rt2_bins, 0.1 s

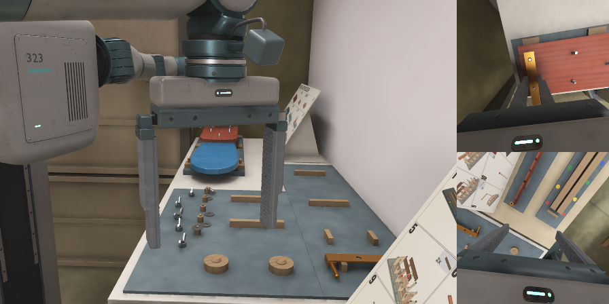R 591 -238 177, 0 0 -100, -72 -70 0, 128. L 80 947 82, 0 0 -100, 35 -94 0, 24. Base. Camera 751 -597 360, -36 90 -24, 93 38 2

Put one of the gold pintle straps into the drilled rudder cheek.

0 128 128 128 128 128 128 0 128 128 126 128 128 128 255 128 128 128
